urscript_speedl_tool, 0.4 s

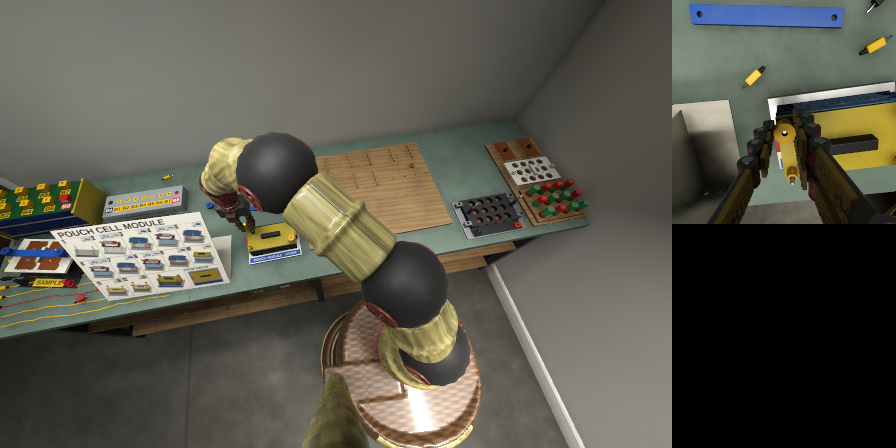R -319 845 411, 0 100 0, 99 0 11, 22. Camera 942, 0 89 45, 100 0 0

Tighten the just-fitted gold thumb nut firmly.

speedl(in_tool([0.001, 0.000, 0.000, 0.00, 0.01, 2.16]), a=5)
rq_move(225)
